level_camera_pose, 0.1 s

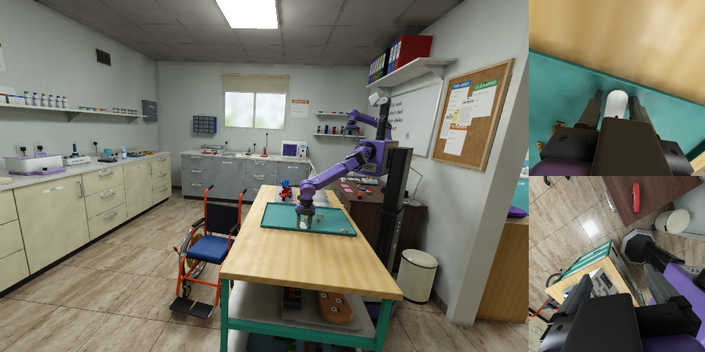R 764 63 1985, 0 100 0, 91 0 -41, 94. L 237 506 1093, 0 100 0, -100 0 -3, 49. Base. Camera 523, 1 22 98, 100 -5 0
R691516746500600500591500459094 L559627523500600500400500497049 B500500500

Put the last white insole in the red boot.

L559627523500600500400500497009
